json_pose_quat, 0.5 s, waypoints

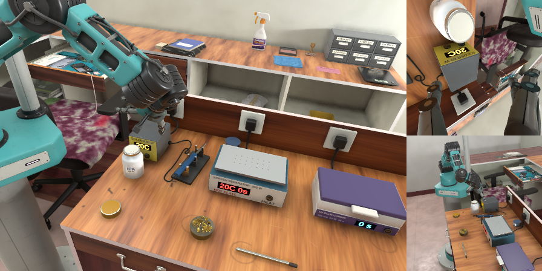R 256 396 164, -64 8 -77, -68 -52 51, 106, tips 0 -63 122, 19 82 112, 0 63 123, -19 86 109. Camera 871 20 611, -57 59 -57, 68 73 6
{"arm": {"position": [0.256, 0.396, 0.164], "rotation": [0.131, 0.814, -0.471, -0.315], "gripper": 0.106, "thumb": [0.000, -0.063, 0.122], "index": [0.019, 0.082, 0.112], "middle": [0.000, 0.063, 0.123], "ring": [-0.019, 0.086, 0.109]}}

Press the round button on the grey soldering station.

{"arm": {"position": [0.254, 0.366, 0.104], "rotation": [0.238, 0.779, -0.486, -0.316], "thumb": [0.000, -0.064, 0.122], "index": [0.019, 0.085, 0.109]}}
